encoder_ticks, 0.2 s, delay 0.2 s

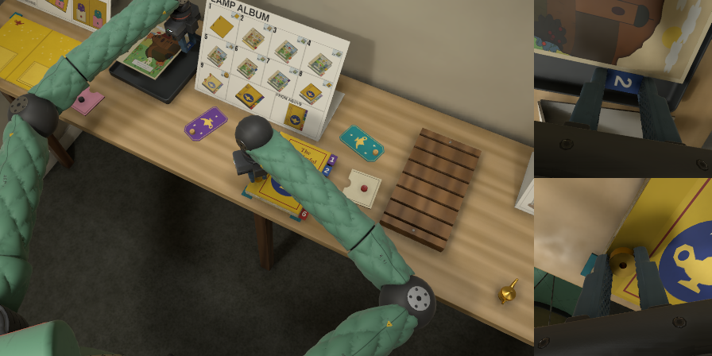R joints 82 28 -75 105 -95 102 30, 731 1 41, 0 0 -100, 71 -71 0, 22. L joints 88 36 -76 56 -98 99 106, 1018 411 66, 0 -1 -100, 100 -5 0, 31. Torso joints 460. Base. Camera 229 -347 1193, 39 25 -89, 49 -87 -3
2982,2367,1194,3242,972,3211,2394,22,3053,2463,1183,2687,928,3176,3255,31,460,0,0,2048

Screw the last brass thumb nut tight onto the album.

2972,2363,1206,3241,967,3224,2994,0,3053,2462,1183,2687,928,3176,3255,0,461,0,0,2048
